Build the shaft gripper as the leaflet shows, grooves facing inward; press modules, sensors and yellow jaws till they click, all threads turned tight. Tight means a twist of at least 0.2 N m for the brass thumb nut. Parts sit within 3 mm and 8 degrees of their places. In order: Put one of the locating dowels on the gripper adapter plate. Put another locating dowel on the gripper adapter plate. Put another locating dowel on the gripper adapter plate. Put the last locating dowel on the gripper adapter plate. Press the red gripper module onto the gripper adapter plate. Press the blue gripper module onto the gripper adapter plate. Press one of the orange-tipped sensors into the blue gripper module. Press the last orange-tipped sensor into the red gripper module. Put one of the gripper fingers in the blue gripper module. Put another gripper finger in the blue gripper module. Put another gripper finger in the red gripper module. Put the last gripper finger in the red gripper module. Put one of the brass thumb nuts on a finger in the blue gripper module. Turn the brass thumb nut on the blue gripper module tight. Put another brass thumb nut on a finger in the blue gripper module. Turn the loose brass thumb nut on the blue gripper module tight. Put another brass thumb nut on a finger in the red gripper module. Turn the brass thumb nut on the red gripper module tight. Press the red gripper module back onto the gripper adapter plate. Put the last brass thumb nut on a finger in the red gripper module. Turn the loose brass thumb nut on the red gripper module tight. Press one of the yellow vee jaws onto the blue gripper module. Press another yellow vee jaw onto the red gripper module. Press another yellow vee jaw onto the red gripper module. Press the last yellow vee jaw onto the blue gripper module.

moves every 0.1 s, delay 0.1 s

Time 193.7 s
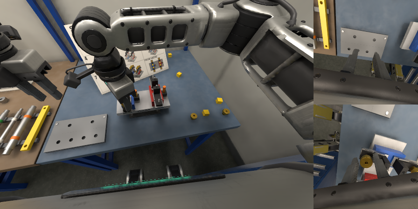C554 R473574304500600500437499578035e545521314 L422561302500600500599500512036e373521251 E494554

R500500500500476500500
R500500500500451500500
R500501500500442500500
R500500500500442500500e500500500
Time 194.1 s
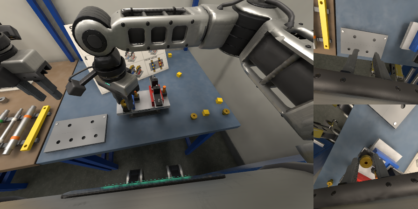C554 R473574304499600500405499532035e545522315 L422561302500600500599500512036e373521251 E494554

R500500500500441500500
R500500500501441500500
R500500500501441500500
R500500500501441500500
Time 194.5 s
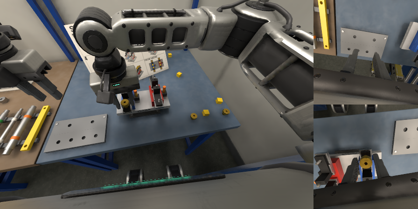C554 R473574304499600500409499458035e545523315 L422562302500600500599500512036e373521251 E494554

R500500500500441499500
R500500500500441499500e500500500
R500500500500441500500
R500500500501442500500
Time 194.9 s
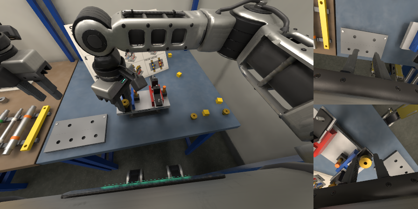C554 R473574304499600500474500403035e545524315 L422562302500600500599500512036e373521251 E494554

R500500500501442500500
R500500500500441500500e500500500
R500500500500441500500
R500500500501441500500
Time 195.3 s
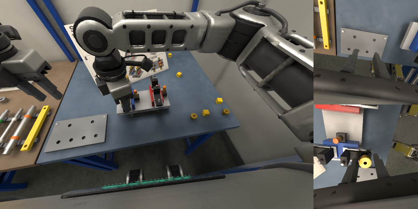C554 R473574304499600500557500418035e545525315 L422562302500600500599500512036e373521251 E494554

R500500500501441500500
R500500500501441500500e500500500
R500500500501441499500
R500500500500441499500
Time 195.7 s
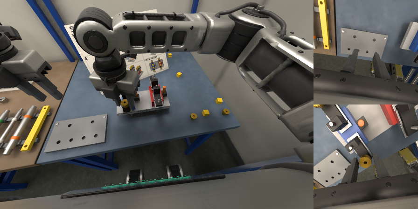C554 R473575304500600501600500503035e545525315 L422562302500600500599500512036e373521250 E494554

R500500500500442500500
R500500500500442500500e501499500
R500500500501441500500
R500500500500444500500
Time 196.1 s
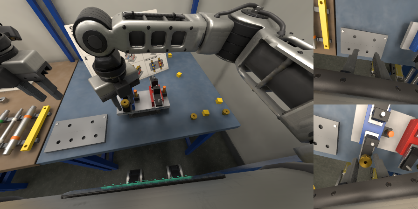C554 R473574304500600500571500571035e545525315 L422562302500600500599500512036e373521250 E494554

R500500500500459500500
R500500501500476500465
R500500500500489500500
hold
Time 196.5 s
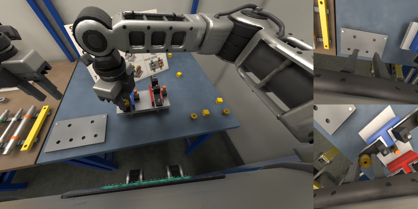C554 R473574304500600500525500597026e545526315 L422562302500600500599500512036e373521250 E494554

hold
R500500500500500500500
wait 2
R500500500500524500500
R500500500500549500500e501496500
R500501500500558500500
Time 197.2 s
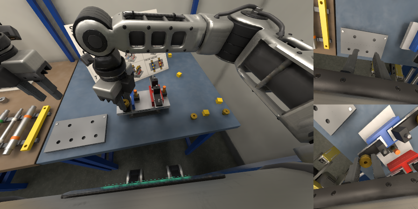C554 R473574304500600500547500588026e545525315 L422562302500600500599500512036e373521251 E494554

R500501500500558500500
R500501500500559500500
R500501500500559500500
R500501500499559501500e501497500
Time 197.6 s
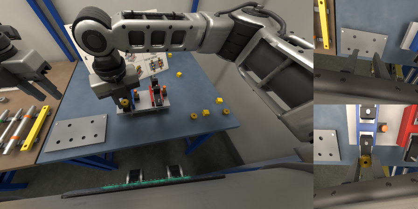C554 R473574304500600501595500532026e545525315 L422562302500600500599500512036e373521251 E494554

R500501500499559501500
R500501500500559501500
R501501500500559500500
R501501500500559500500
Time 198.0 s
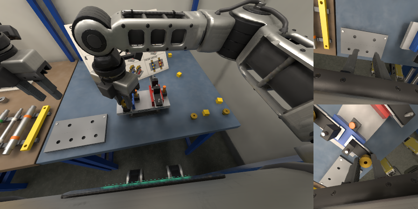C554 R473574304500600500585501448026e545524315 L422561302500600500599500512036e373521251 E494554

R501501500500559501500
R501501500500559501500e501497500
R501501500499559500500
R501501499499559500500
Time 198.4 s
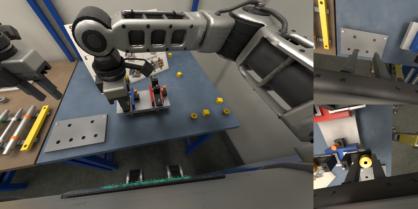C554 R473574304499600501515501401026e545524315 L422561302500600500599500512036e373521251 E494554

R501501499499559500500
R501501499499558500500e501497500
R501501499499558501500
R501501499499559501500
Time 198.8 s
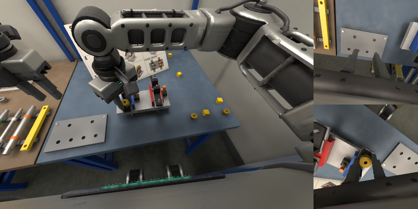C554 R473574305500600501426500433026e545523314 L422561302500600500599500512036e373521251 E494554

R501501499499559500500
R501501499499559500500
R500501499499559501500e501497500
R500501499499559501500
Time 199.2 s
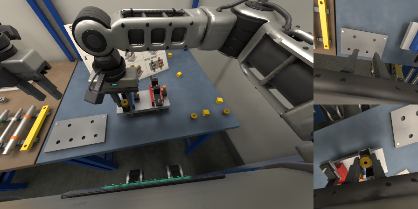C554 R473574305500600501401500514026e545522314 L422561302500600500599500512036e373521251 E494554

R500501499499556501500
R500501499500541501500
R500501499500524500510
R500501499500511500509
